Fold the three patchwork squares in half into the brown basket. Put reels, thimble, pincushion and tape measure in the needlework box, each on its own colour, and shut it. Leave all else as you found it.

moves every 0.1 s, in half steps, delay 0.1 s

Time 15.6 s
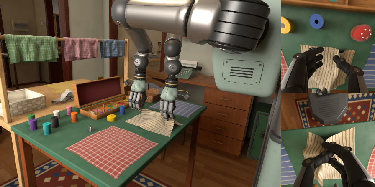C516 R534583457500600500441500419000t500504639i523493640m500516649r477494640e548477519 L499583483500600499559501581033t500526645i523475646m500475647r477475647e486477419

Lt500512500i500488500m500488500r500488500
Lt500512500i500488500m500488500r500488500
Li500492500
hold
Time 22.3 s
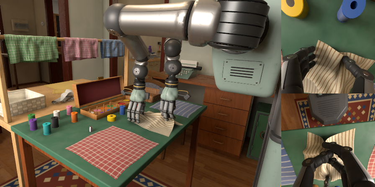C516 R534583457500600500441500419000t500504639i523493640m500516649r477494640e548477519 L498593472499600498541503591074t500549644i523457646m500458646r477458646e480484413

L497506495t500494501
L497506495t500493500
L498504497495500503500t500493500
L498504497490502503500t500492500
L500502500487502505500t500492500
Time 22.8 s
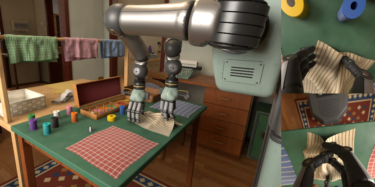C516 R534583457500600500441500419000t500504639i523493640m500516649r477494640e548477519 L498593473499600497541503591072t500548645i523457646m500457646r477458646e481484413

L500502500486502508500t500496500i500501500m500501500r500501500
L500504500490504506500t500494500i500503500m500503500r500503500
L500506500493506504500t500498500i500501500m500501500r500502500
L502508503497508502500t500495500i500504500m500504500r500504500
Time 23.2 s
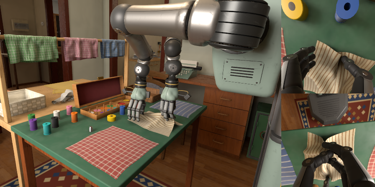C516 R534583457500600500441500419000t500504639i523493640m500516649r477494640e548477519 L498592474496599490543511590070t500546645i523458646m500458646r477458646e485483419

L503508505497508502500t500494500i500505500m500505500r500505500
L503508505496508500500i500505500m500505500r500505500
L502508503498506501500t500495501i500505500m500505500r500504500
L502510499500506500500t500499501i500501500m500501500r500501500
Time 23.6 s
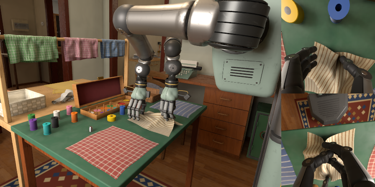C516 R534583457500600500441500419000t500504639i523493640m500516649r477494640e548477519 L498592475495599490548512587060t500540644i523462646m500463647r477463646e487483421

L500510496502506499500t500491500i500505500m500505500r500505500
L499512494505504497500t500499500i500501500m500501500r500501500
L499514494509504495500t500495500i500503500m500503500r500502500
L498512492508504493500t500499501i500499500m500499500r500499500
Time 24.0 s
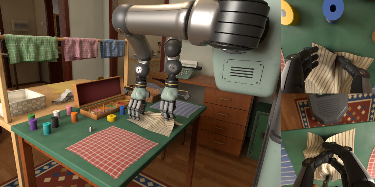C516 R534583457500600500441500419000t500504639i523493640m500516649r477494640e548477519 L498592476496600494551508585052t500536644i523466647m500466647r477467646e485483419

L498512492504502495500i500499500
L500510493502500499500i500499500m500499500
L501510495
Lt500498500
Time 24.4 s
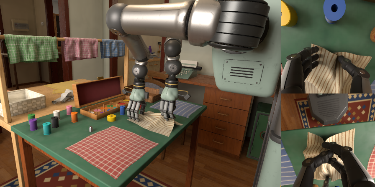C516 R534583457500600500441500419000t500504639i523493640m500516649r477494640e548477519 L498593476500600499553501585052t500537645i523467646m500467646r477466646e482483415

hold
Lt500499500i500497500m500497500r500498500
L500510493499500498500
L499508491t500501500i500496500m500496500r500497500
L498508489500500500500t500503500i500493501m500493501r500495501
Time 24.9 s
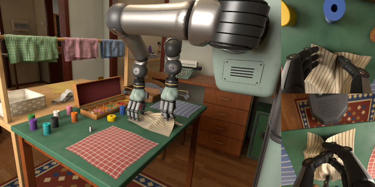C516 R534583457500600500441500419000t500504639i523493640m500516649r477494640e548477519 L498593476500600500553500585052t500537645i523466646m500467646r477466646e481484414

L497508488t500501500i500494501m500494501r500496501
L495508487t500505500i500490501m500490501r500492501
L495508487t500501500i500493501m500492501r500494501
L495508487t500504500i500490501m500489501r500490501e497496495
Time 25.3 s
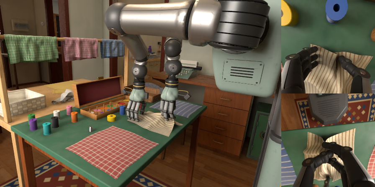C516 R534583457500600500441500419000t500504639i523493640m500516649r477494640e548477519 L498593475500600500553500585058t500539645i523463646m500463646r477464646e481483414

L494508485t500501500i500493500m500492500r500492500e496494493
L494508485t500504500i500489500m500488500r500488500
L494508485t500501500i500492500m500491500r500491500
L495508487t500505500i500490500m500489500r500490500
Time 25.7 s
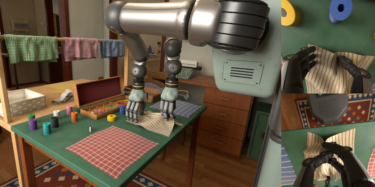C516 R534583457500600500441500419000t500504639i523493640m500516649r477494640e548477519 L497593473500600499553501585068t500542645i523456647m500456647r477456647e480482413

L495508487500498500500t500503500m500492500
L495508487t500506500i500490499m500489499r500490499
L495508487502498499500t500503500i500493500m500492500r500493500
L496508489t500506500i500492499m500490499r500491499
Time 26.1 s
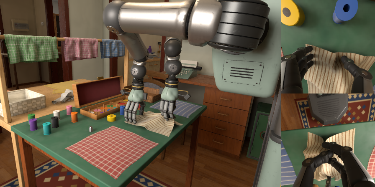C516 R534583457500600500441500419000t500504639i523493640m500516649r477494640e548477519 L496593472500600499552501585077t500546645i523449646m500451646r477450646e480482412

L497508488500498500500i500496500r500494500
L496508486t500507500i500496500m500488499r500491499
L496506486t500504500i500503501m500492500r500493500
L497506488502498499500t500507499i500501500m500497500r500490499
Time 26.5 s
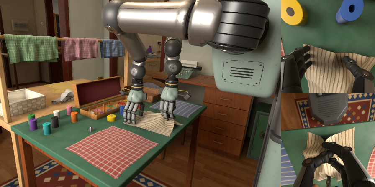C516 R534583457500600500441500419000t500504639i523493640m500516649r477494640e548477519 L495593471500600499551501586093t500552645i523444646m500442646r477446646e479482411

L498506489t500505500i500502501m500504501
L498508489499498498500t500507500i500496500m500502501r500491499
L498508489t500502500i500496500m500503500r500501500
L500508488499496498500t500504500i500490500m500498500r500502501
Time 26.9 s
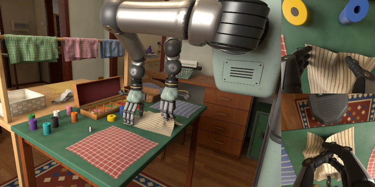C516 R534583457500600500441500419000t500504639i523493640m500516649r477494640e548477519 L495593470500600499550501586098t500558645i523448647m500442647r477437645e478482409

L499508487t500501500i500490500m500499500r500505501
L497508488t500504500i500486499m500496500r500500501
Lt500507500i500481498m500494500r500496500
Lt500510500i500476497m500491500r500492500
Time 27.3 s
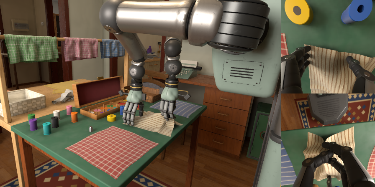C516 R534583457500600500441500419000t500504639i523493640m500516649r477494640e548477519 L494593469500600499549501587103t500561645i523444647m500440647r477439646e478482409

L500506493502498499500t500509500i500479496
Lt500509499i500497500
Lt500507499i500507502
L503506501t500506498i500509502
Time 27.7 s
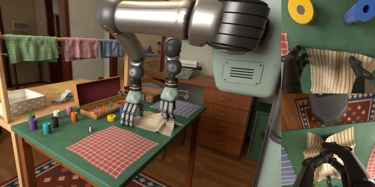C516 R534583457500600501441500419000t500504639i523493640m500516649r477494640e548478519 L494593467500600500549500587118t500568645i523424645m500432646r477432646e477482407

hold
Lt500504499
Li500502500
Lt500502500
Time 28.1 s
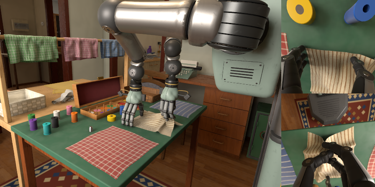C516 R534583457500600500441500419000t500504639i523493640m500516649r477494640e548477519 L494593468500600500549500587123t500572644i523431646m500432646r477432646e477482407

hold
Lt500499500
L502500499
L502492499i500502500m500501500r500501500
L502482499t500498501i500502501r500502501
L502474499498500501500t500491502i500505501m500505501r500505501
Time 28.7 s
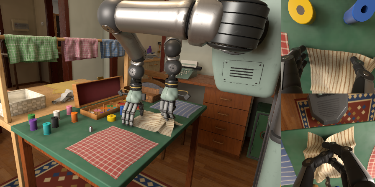C516 R534583457500600500441500419000t500504639i523493640m500516649r477494640e548478519 L494592468500600500549500587122t500572644i523433646m500432646r477432646e477482407

L502476496t500497500i500502500m500502500r500502500
L503484498t500497501i500501500r500501500
L505494501t500491502i500505501m500505501r500505501
L508498507t500500499i500501500m500502500r500501500
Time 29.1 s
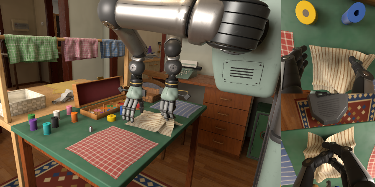C516 R534583457500600500441500419000t500504639i523493640m500516649r477494640e548477519 L494587468500600499549501587114t500567645i523436647m500435647r477435647e477479407

L511498512t500498499i500504500m500504500r500504500
L516498516t500498498i500503499m500504499r500503499
L520500519t500494500i500507500m500507500r500506500
L521500520t500491500i500504500m500505500r500504500
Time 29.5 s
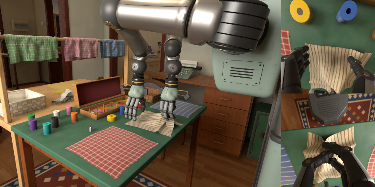C516 R534583457500600500441500419000t500504639i523493640m500516649r477494640e548477519 L497587471500600499549501587104t500563645i523441647m500441647r477440647e479478409

L522500522498500501500t500490500i500506500m500506500r500506500
L523500524t500491500i500508500m500505500r500508500
L523500524t500493500i500510500m500507500r500510500
L523500524t500494500i500510500m500509500r500511500
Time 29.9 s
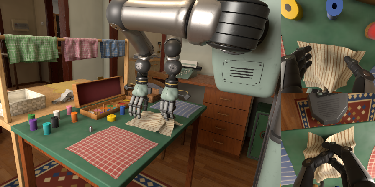C516 R534583457500600500441500419000t500504639i523493640m500516649r477494640e548477519 L502587476499600498549502587088t500553645i523449647m500448647r477448647e482479415

L521502520t500494500i500510500m500511500r500511500
L519502517t500493500i500505500m500505500r500505500
L514500513t500493500i500505500m500505500r500505500
L512500509t500492500m500505500
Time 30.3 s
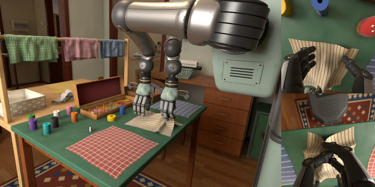C516 R534583457500600500441500419000t500504639i523493640m500516649r477494640e548477519 L506587481499600498549502587072t500547645i523459647m500457647r477458647e486480419

L508504507t500496500i500505500m500505500r500505500
L505510501t500501500i500501500m500501500r500501500
L504520500t500499500m500501500r500501500
L503530498t500493499i500503499m500503499r500503499
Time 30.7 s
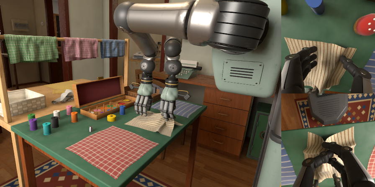C516 R534583457500600500441500419000t500504639i523493640m500516649r477494640e548477519 L507588482499600498549502587064t500543645i523462647m500461647r477462647e487481421

L503530498t500484497i500508499m500508499r500508499
L502524499t500499500i500499500m500501500r500499500
L502514499m500498501
hold
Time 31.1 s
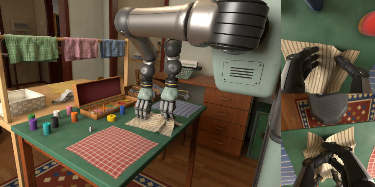C516 R534583457500600500441500419000t500504639i523493640m500516649r477494640e548477519 L508593482499600498549502587051t500534644i523466646m500465646r477465646e488485422

L501508497t500507501
Lt500508501i500496501m500498500
Lt500509501m500497500r500498500
L501506497t500509501i500495501
L501500497t500510501m500497500
L501496497t500509501i500494500m500499500r500500501
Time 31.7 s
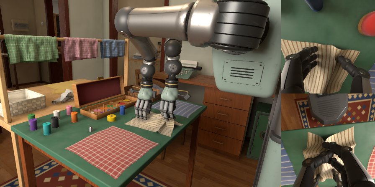C516 R534583457500600500441500419000t500504639i523493640m500516649r477494640e548478519 L507593482499600498549502587059t500538645i523464647m500462646r477462646e488485422

L501492497r500501500
L499492494t500498500i500500499m500501500r500501500
L496496489t500496500i500502500
L494500485t500495500i500503500
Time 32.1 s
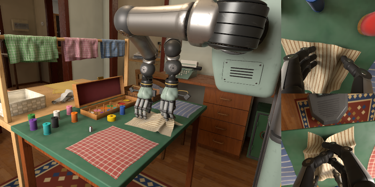C516 R534583457500600500441500419000t500504639i523493640m500516649r477494640e548477519 L507591481499600498549502587064t500544645i523460646m500461646r477462647e487484422

L494500485
L496504489
L497508495
L501512497
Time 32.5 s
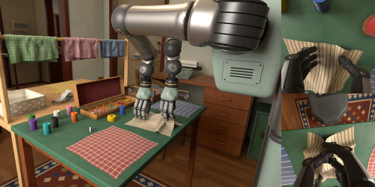C516 R534583457500600500441500419000t500504639i523493640m500516649r477494640e548477519 L506592479499600498549502587061t500540645i523462646m500462646r477462647e486483419

L501512497
L501510497
hold
hold
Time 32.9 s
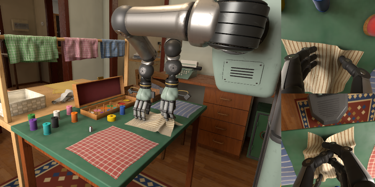C516 R534583457500600500441500419000t500504639i523493640m500516649r477494640e548477519 L506593479500600499549501587060t500540645i523462646m500462646r477462647e485484419

Lt500500499
hold
hold
Lt500498500i500502500m500502500r500502500
Lt500495500
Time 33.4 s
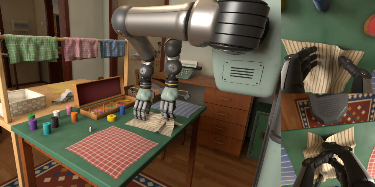C516 R534583457500600500441500419000t500504639i523493640m500516649r477494640e548478519 L506593479499600498549502587060t500540644i523462646m500462646r477462647e486484420

Lt500488499i500506500m500506500r500506500
Lt500481497i500510499m500510499r500510499
Lt500476495i500513498m500512498r500513498
Lt500480495i500514498m500512498r500514498
Lt500490498i500511499m500508499
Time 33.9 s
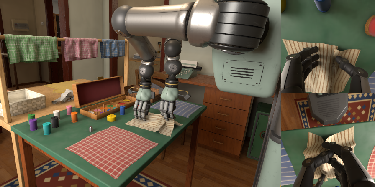C516 R534583457500600500441500419000t500504639i523493640m500516649r477494640e548478519 L505593479499600498549502587032t500522642i523470645m500472645r477470646e486484420

Lt500499501i500507500m500504500r500507500
Lt500504503i500504501m500501501r500502501
Lt500510503i500500501m500496501r500496501
Lt500515503i500496501m500491501r500491501
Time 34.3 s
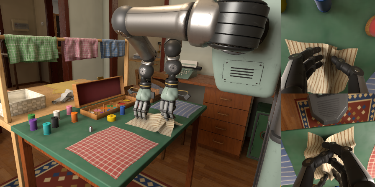C516 R534583457500600500441500419000t500504639i523493640m500516649r477494640e548477519 L505593479499600498548503587022t500518641i523473645m500477645r477478645e486484420

Lt500514502i500495501m500491501r500490501
Lt500512502i500495501r500491501
Lt500511502i500495501r500493501
Lt500510502r500494501
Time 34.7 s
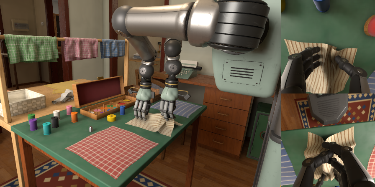C516 R534583457500600500441500419000t500504639i523493640m500516649r477494640e548477519 L506593479499600498549502587041t500528644i523470646m500469646r477470646e486484420

Li500497501m500500501r500497501
hold
Lr500498500
Lt500500501i500502500m500503500r500503500
Lt500495499m500503499
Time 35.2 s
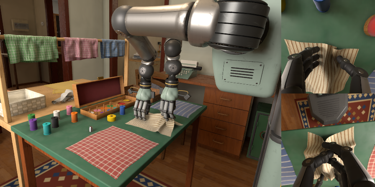C516 R534583457500600500441500419000t500504639i523493640m500516649r477494640e548478519 L506593479499600498549502587045t500532645i523469647m500469647r477467647e486484420

Lt500485496i500508498m500508498r500509498
Lt500476492i500513497m500513497r500513497
Lt500473490i500516496m500514496r500516496
Lt500483494i500515498m500511498r500512498
Lt500495500i500509500m500506500r500506500
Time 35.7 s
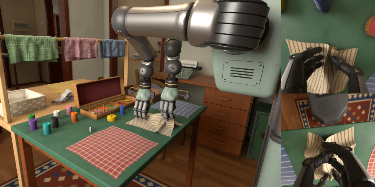C516 R534583457500600500441500419000t500504639i523493640m500516649r477494640e548478519 L505593479499600498549502587014t500512639i523478644m500481644r477480644e486484420

Lt500504504i500503501m500501501r500501501
Lt500507505i500501501m500499502r500499502
Lt500511505i500497501m500494502r500495502
Lt500516505i500493502m500491502r500492502
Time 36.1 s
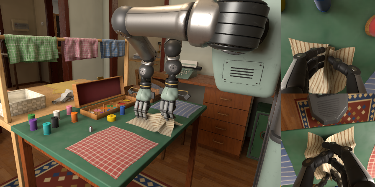C516 R534583457500600500441500419000t500504639i523493640m500516649r477493640e548477519 L506593479499600498548502587006t500509640i523483645m500485644r477484645e486484420

Lt500515504i500492502m500491502r500491502
Li500492502m500491502r500491502
Lt500510502i500493501m500493501r500492501
Lt500509502i500493502m500493501r500493501
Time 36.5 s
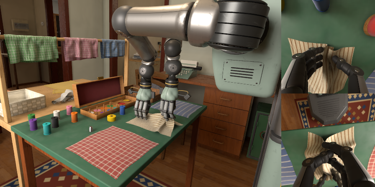C516 R534583457500600500441500419000t500504639i523493640m500516649r477493640e548477519 L506593479499600498549502587025t500521643i523478646m500478646r477478646e486484420

Lt500506502i500495501m500496501r500496501
Lt500500501i500499500m500500501r500500501
Lt500493498i500503499m500505499r500505499
Lt500488496i500507498m500508498r500508498
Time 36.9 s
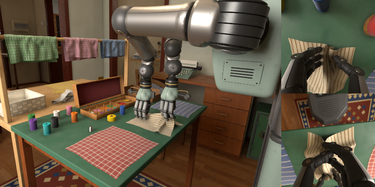C516 R534583457500600500441500419000t500504639i523493640m500516649r477493640e548478519 L506593479499600498549502587030t500523644i523476646m500475647r477475647e486484420

Lt500486496i500507499m500508498r500508498
Lt500491498
Lt500498500m500505500r500503500
Lt500502502i500501501
